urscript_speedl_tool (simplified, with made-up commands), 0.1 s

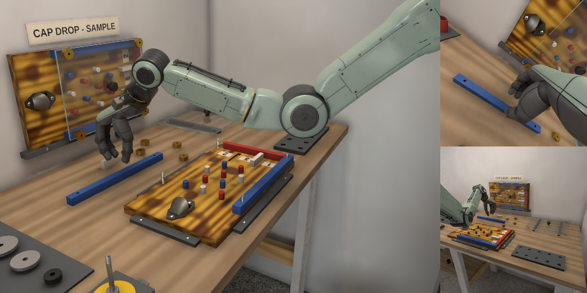R -261 385 864, 1 100 1, -83 0 55, 31, tips 19 31 148, 31 81 150, 8 82 150, -14 48 79. Base. Camera 455, 0 39 92, 100 0 0

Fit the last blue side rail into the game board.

speedl(in_tool([0.000, 0.000, 0.000, 0.00, 0.00, 0.00]), a=5)
rq_move(187)
set_thumb([0.000, 0.000, 0.000])
set_index([0.000, 0.000, 0.000])
set_middle([0.000, 0.000, 0.000])
set_ring([0.000, 0.000, 0.000])
set_base([0.000, 0.000, 0.00])
